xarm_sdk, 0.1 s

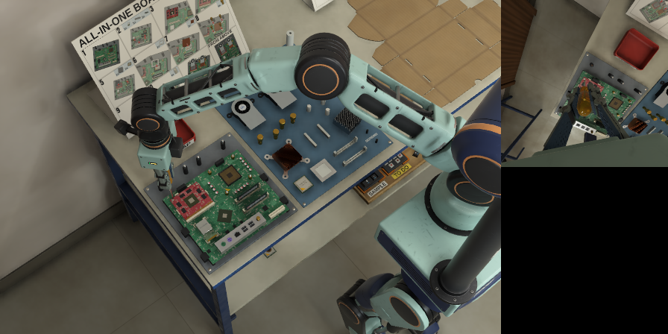R 503 426 146, 0 1 -100, 70 -71 -1, 18. Base. Camera -184 678 1521, 38 -27 -88, -61 -80 -2
arm.set_servo_cartesian([503.4, 426.0, 145.8, -179.4, -0.2, 44.4])
arm.set_gripper_position(112)
base.move(0.0, 0.0, 0.0)

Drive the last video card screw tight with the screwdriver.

arm.set_servo_cartesian([503.2, 426.9, 143.8, -179.4, -0.2, 44.3])
arm.set_gripper_position(0)
base.move(0.1, 0.1, 0.0)
